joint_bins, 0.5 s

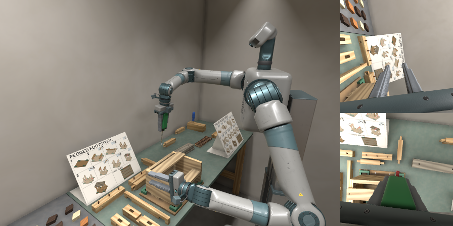R joints 92 18 -99 101 84 -85 107, 593 -33 348, 11 -7 -99, -40 -92 3, 42. L joints -26 27 12 119 86 -19 33, 515 358 260, 94 -32 -11, 10 -4 99, 34. Torso joints 930. Base. Camera 223 1070 823, 27 -91 -31, -96 -28 1

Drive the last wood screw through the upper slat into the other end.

129 81 137 87 142 125 128 63 128 128 128 129 125 128 132 67 126 128 128 128
